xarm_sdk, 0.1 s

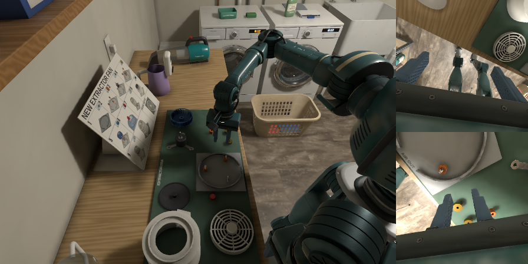R 379 -339 79, 1 1 -100, 86 -50 0, 34. L 449 172 261, 0 0 -100, 0 -100 0, 110. Base. Camera 605 225 709, -17 -69 -70, -97 25 -2
right.set_servo_cartesian([378.9, -339.3, 79.4, 179.9, -0.6, 59.7])
right.set_gripper_position(261)
left.set_servo_cartesian([449.2, 171.9, 261.1, 180.0, 0.0, 0.1])
left.set_gripper_position(850)
base.move(0.0, 0.0, 0.0)

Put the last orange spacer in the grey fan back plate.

right.set_servo_cartesian([381.0, -392.6, 77.4, 179.9, -0.4, 59.7])
left.set_servo_cartesian([449.1, 171.8, 261.3, 180.0, 0.0, 0.1])
base.move(-0.1, 0.0, 0.0)
